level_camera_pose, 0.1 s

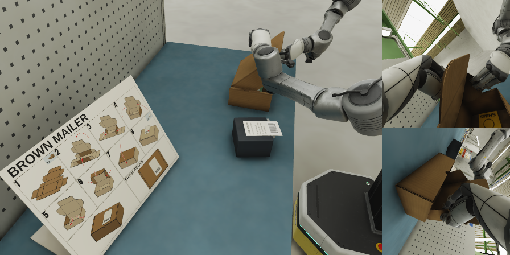R 319 568 1164, -91 21 35, -37 -3 -93, 0, tips 17 40 133, 24 53 134, 6 55 135, -11 55 129. L 253 486 1067, -1 67 74, 0 74 -67, 10, tips 16 -38 134, 25 -63 136, 7 -64 135, -11 -64 131. Base. Camera 1540, 0 63 77, 100 0 0
R580642541409521535463497407000t500500500i500500500m500500500r500500500 L563621517499567574500574433010t500500500i500500500m500500500r500500500 B500500500

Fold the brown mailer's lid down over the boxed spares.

Rt495524490i496482490m500498498r500498499 L567624517499567574500574433010
